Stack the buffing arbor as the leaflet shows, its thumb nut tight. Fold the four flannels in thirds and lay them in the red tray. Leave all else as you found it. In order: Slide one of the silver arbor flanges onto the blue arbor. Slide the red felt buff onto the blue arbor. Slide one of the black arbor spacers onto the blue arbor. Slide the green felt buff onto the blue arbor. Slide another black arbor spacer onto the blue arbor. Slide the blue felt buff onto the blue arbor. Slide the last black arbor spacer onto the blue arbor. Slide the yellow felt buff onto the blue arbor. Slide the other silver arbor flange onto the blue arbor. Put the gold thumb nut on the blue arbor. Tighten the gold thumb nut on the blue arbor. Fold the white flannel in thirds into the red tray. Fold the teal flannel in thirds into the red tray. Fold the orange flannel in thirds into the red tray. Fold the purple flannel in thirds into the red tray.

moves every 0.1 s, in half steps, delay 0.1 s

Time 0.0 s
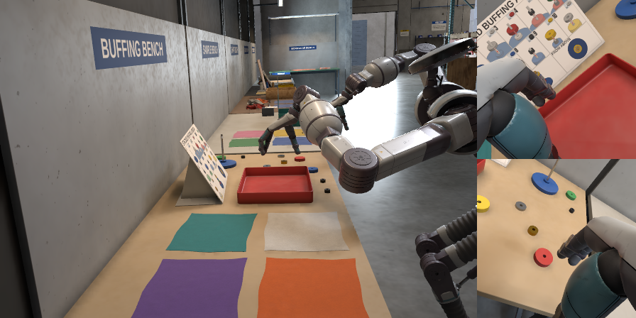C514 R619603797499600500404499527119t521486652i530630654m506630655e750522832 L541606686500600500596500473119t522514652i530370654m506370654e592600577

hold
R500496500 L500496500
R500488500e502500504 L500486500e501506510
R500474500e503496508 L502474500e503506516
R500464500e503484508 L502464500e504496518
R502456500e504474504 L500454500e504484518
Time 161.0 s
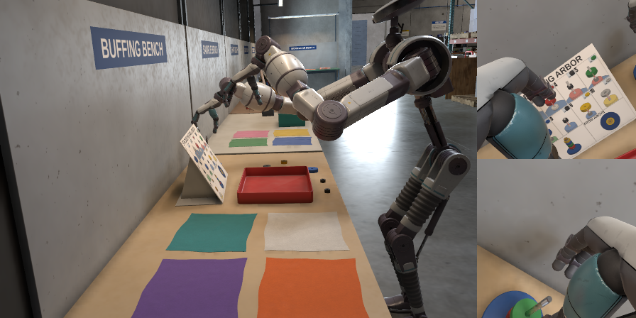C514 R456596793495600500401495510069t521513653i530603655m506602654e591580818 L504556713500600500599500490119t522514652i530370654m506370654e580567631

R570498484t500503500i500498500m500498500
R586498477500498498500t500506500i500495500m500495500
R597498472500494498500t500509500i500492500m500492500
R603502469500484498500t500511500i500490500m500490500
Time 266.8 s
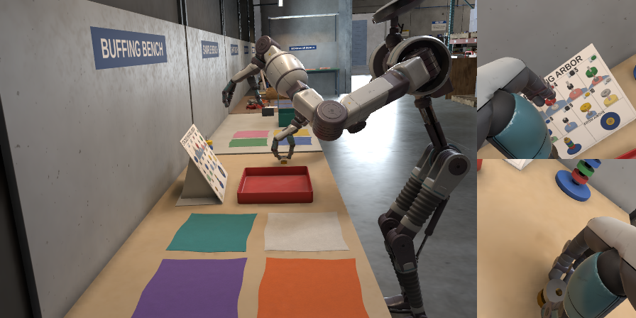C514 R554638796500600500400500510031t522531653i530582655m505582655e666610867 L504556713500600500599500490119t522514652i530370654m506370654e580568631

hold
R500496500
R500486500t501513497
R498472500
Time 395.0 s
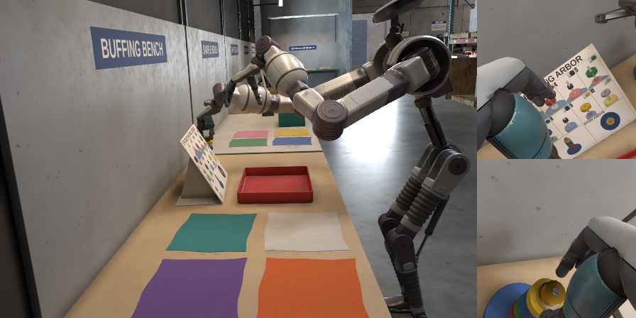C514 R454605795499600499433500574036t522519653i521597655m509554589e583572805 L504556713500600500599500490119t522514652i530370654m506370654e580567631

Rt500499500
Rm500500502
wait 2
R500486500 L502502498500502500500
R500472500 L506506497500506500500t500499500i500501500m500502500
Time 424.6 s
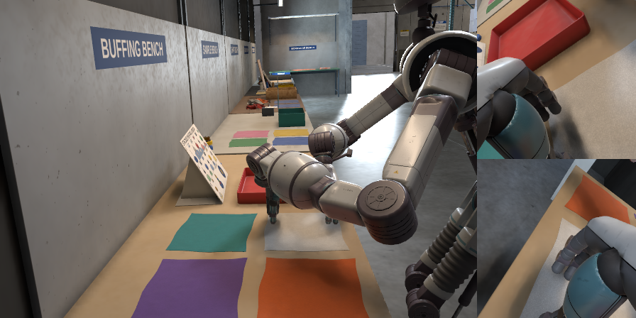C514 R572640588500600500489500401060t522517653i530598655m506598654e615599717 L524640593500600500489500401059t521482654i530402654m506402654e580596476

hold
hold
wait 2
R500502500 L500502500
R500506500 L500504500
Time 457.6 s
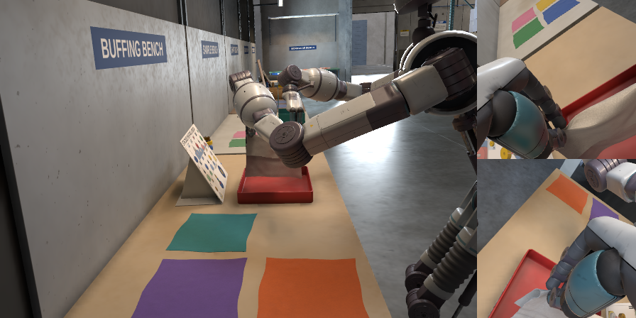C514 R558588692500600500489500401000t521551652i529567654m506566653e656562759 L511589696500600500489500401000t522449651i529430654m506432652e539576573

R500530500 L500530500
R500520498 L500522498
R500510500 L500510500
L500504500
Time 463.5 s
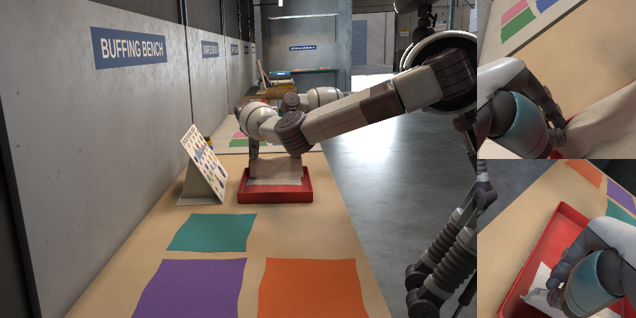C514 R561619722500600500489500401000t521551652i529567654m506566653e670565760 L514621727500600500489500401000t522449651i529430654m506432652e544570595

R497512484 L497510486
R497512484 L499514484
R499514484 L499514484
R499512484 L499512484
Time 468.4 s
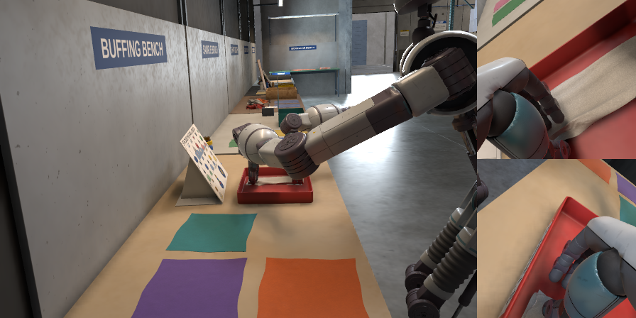C514 R558639695500600500489500401028t521534653i530582654m506582654e663578754 L512640701500600500489500401027t521465653i530418654m506418655e542584569

R495480484t500497500i500503500m500503500 L499480484t501504500i500496500m500496500
R497474484 L499474484t501502500i500499500m500498500
R498462482t500497500i500502500m500502500 L498464482t500503500i500497500m500497500
R500454480 L498456482
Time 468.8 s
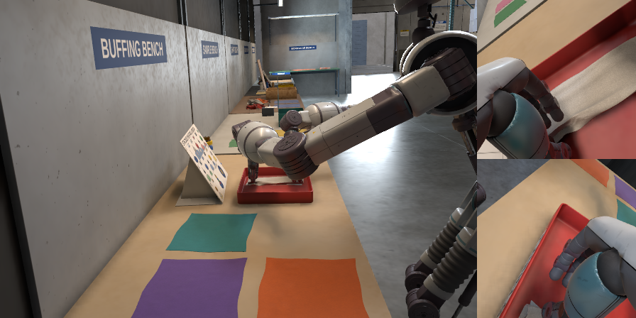C514 R558633691500600500489500401034t521531653i530585654m506585654e661577754 L511634698500600500489500401033t521469653i530416654m506415655e541582565

R498448480t500498500i500502500m500502500 L498448480t500503500i500497500m500498500
R498444478t500498500 L498444478t500502500e482472476
R496446480t500498500i500502500m500502500 L496444478t500502500i500498500m500498500
R498452480 L498450480
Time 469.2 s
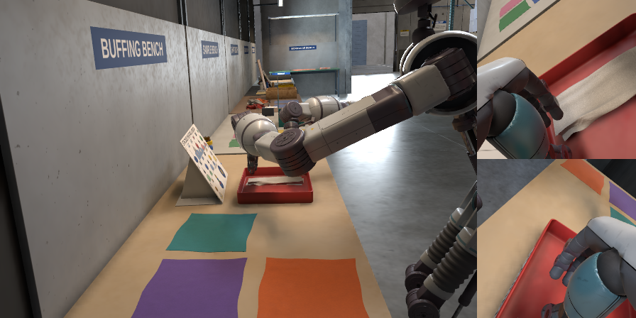C514 R557623687500600500489500401038t521529653i530587654m506587654e660576755 L511624694499600500489500401038t521471653i530413654m506413655e538579561

R497462486 L499462484
R499472490 L499470490
R500486496
R500496498
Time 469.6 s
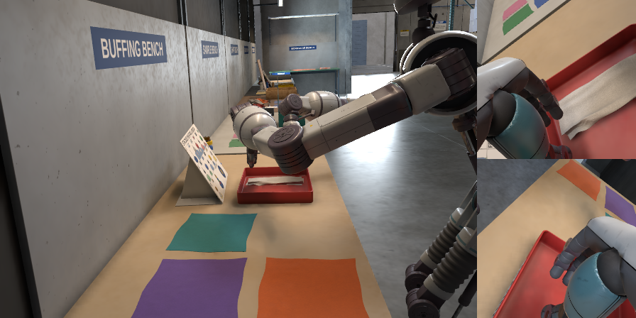C514 R557616684500600500489500401040t521528653i530588654m506588654e657574755 L511617691500600500489500401039t521472653i530412654m506412655e536575558

L500500500
hold
hold
hold
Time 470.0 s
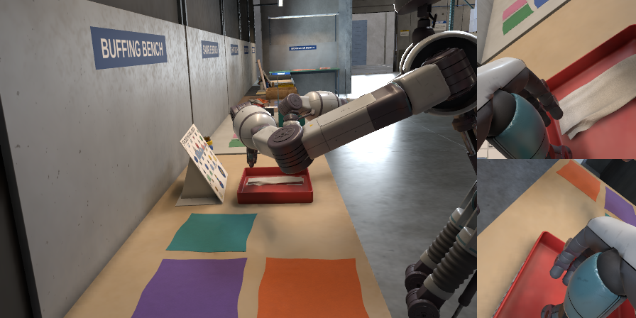C514 R557616684500600500489500401040t521528653i530588654m506588654e657574755 L511617691500600500489500401039t521472653i530412654m506412655e536575558

R497500488t501503500i500498500m500497500 L497500488t500497500i500503500m500503499
R494500471t501502500i500500501m500499500e484502495 L494500471i500501500m500502500
R490498451t501508499i500496500m500498500e473506490 L490500451t501492499i500505499m500503499
R487498435t500501500i500498500m500498500 L487500435t500499500i500502500m500501500
R485500418t500503500i500497500 L485500420t500496500i500503500m500502500
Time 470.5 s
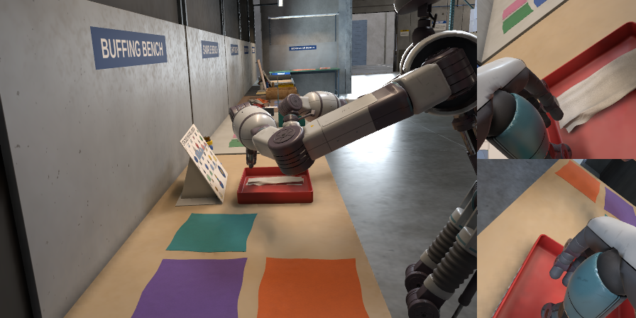C514 R556616678500600500489500401033t522533653i530585655m506586654e652576753 L509617684500600500489500401031t522467653i530415654m506415654e536575549

R484498410t500507499i500494499m500496499 L484500410t500502501i500499501m500500501
R482498406t500498500i500500501m501500500 L482498406
R484500406i500502500m500501500 L482500406i500499500e507494416
R484498406 L482498406e507490418
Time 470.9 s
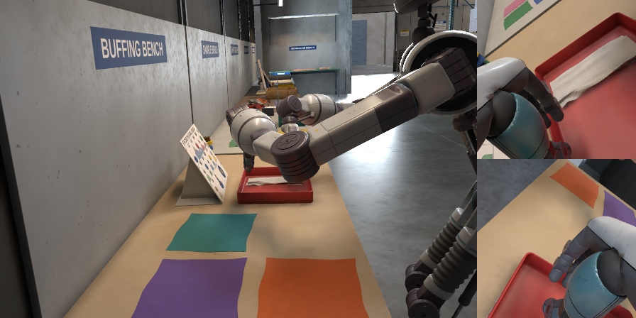C514 R552616659500600500489500401028t522535652i530583655m506584654e640581746 L506617665499600501489500401032t522468653i530415655m506415655e537576532

R484498406t500498501 L482500406t500501500e511492419
R484500406 L482502406e517496421
R482498406 L482500406500500498500e518492425
R480498406 L480498406
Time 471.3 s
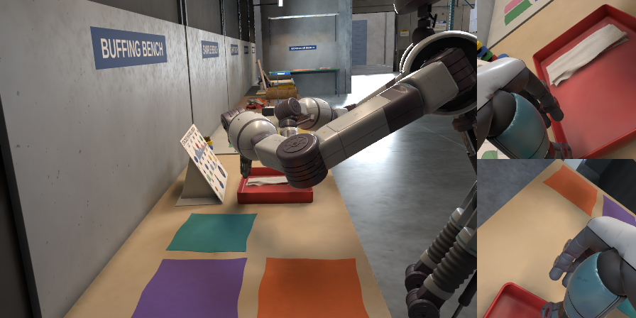C514 R549616640501600500489500401034t521531653i530585654m506585654e628586737 L502617646499600501489501401033t522468653i530415654m506415655e540574515

R480500408 L480500408
R476502410e440514449 L474504409
R465502413e438510445 L465504413
R455506416e437508438 L455504416
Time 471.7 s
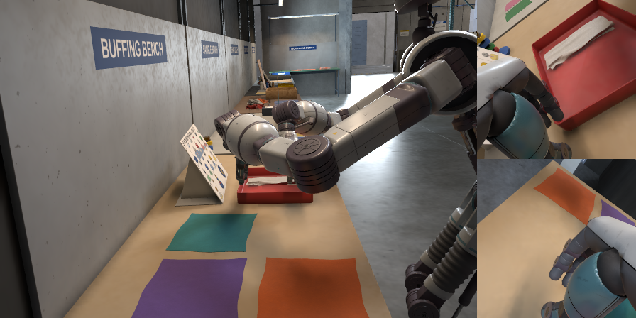C514 R544616620501600500490500401034t522531653i530585654m506585654e614589725 L497617627500600501489501401033t522469653i530415654m506415655e545573502

R448506421e439508437 L446508421
R442510427e441506435 L440510427
R435510432e443504435 L433512434500500500500
R431512436e447498433 L429510438
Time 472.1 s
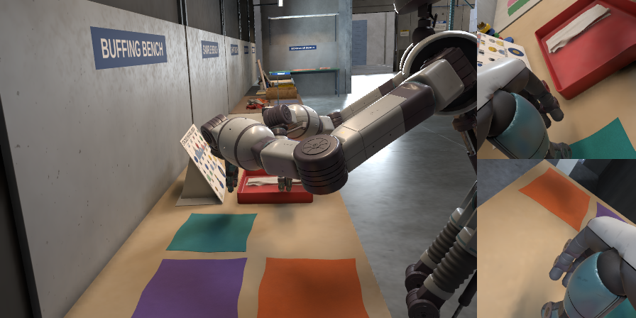C514 R533617604501600500490500401034t522531654i530585654m506585654e601590711 L486618611500600501489501401033t522469653i530415654m506415655e547571496

R429514438e450498431 L429512438
R427512440e452494432 L427510440
R429512440e454492430 L429514438
R429512438e456490428 L429512440
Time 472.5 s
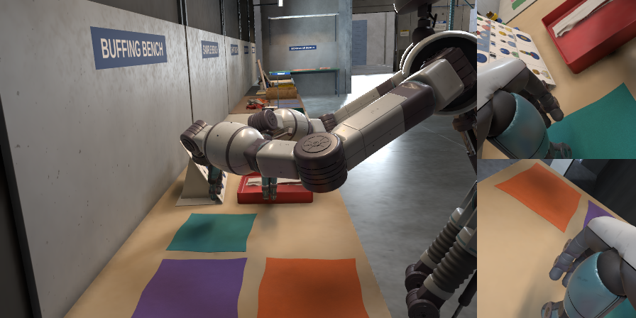C514 R518620591501600500490500401034t522531654i530585654m506585654e590588696 L471621598501600502489502401033t521469653i530415654m506415655e546570497

R429512438e456486426 L427510440
R431518440e460488424 L429518442
R431524442e466488423 L431524442
R438540447e474494426 L436540446
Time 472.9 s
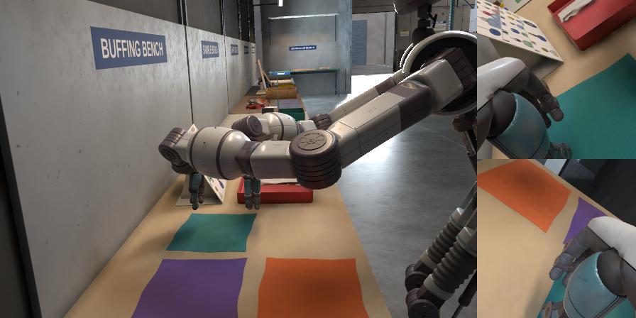C514 R504623579501600500490500401034t522531654i530585654m506585654e581585679 L456624586501600502489502401033t521469653i530415654m506415655e543568502

R448556455e479488440 L446554455
R466566471498500504500e482482470 L466566471
R481564488e486476495 L483566487500500502500
R494556499e491480507 L496556496
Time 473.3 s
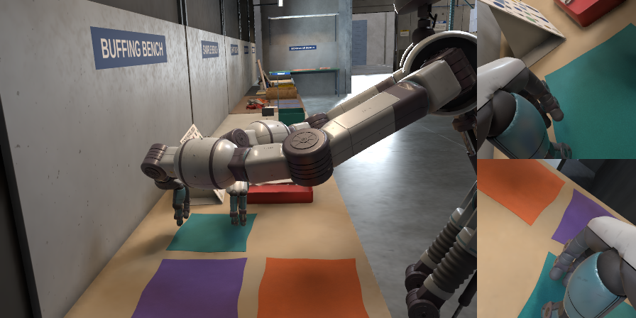C514 R494634570501600499490500401034t522531654i530585654m506585654e577581670 L446635577501600502489502401033t521469653i530415654m506415655e541570510

R498540502e493484509 L500540502
R500522502e495490508 L498518500
Re500498504 L500508500
hold
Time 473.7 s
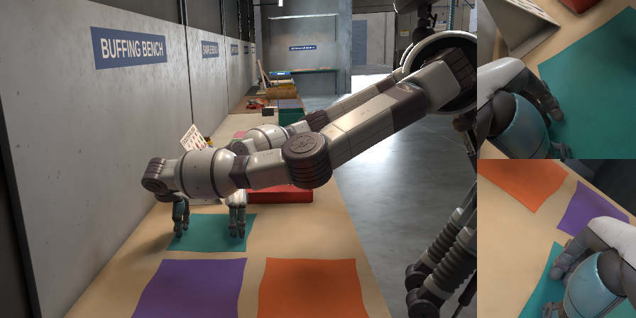C514 R494642570500600499490499401034t522531654i530585654m506585654e576579671 L446643577500600502489502401033t521469653i530415654m506415655e541573512

hold
hold
hold
R500502500 L504502498
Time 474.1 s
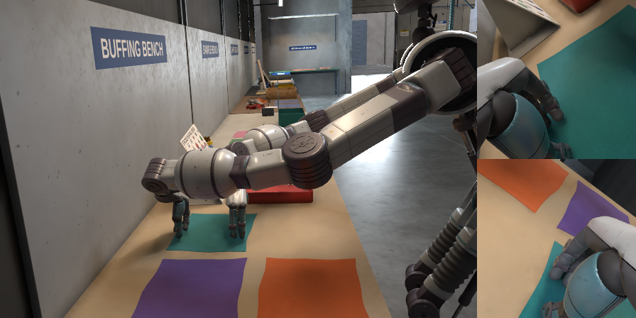C514 R494641570500600499489499401034t522531654i530585654m506585654e576579672 L446643577500600502489502401033t521469653i530415654m506415655e541572511

R498508500 L510506497
R498510498 L512510497
R498510498 L506510499
R500508500 L500508500
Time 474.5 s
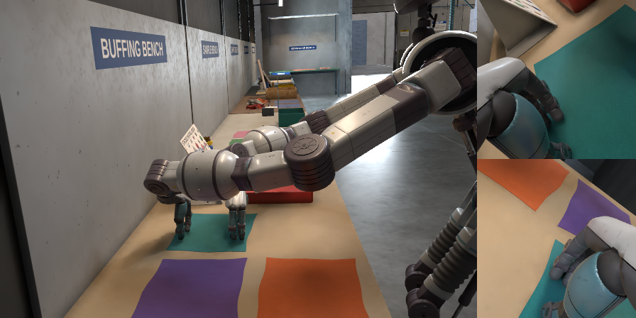C514 R493643570500600499489499401034t522531654i530585654m506585654e576580671 L448644577500600502489502401033t521469653i530415654m506415655e542573510

R500510502 L500508502
L500510502
hold
R500508500
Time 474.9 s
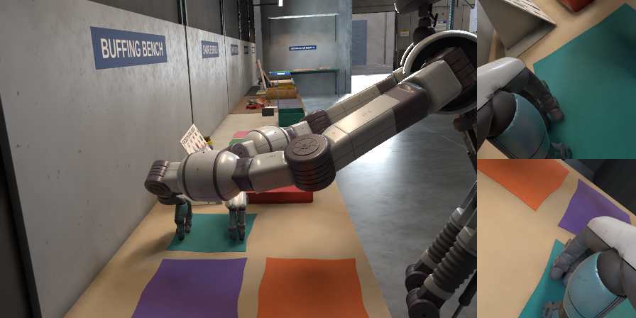C514 R493643570500600499489499401033t521531653i530585654m506585654e576580670 L448645577500600502489502401034t521469653i530415654m506415655e542574510

Lm500500499
hold
Lt500499500
hold
Rt500500499
hold
Ri500500501
hold
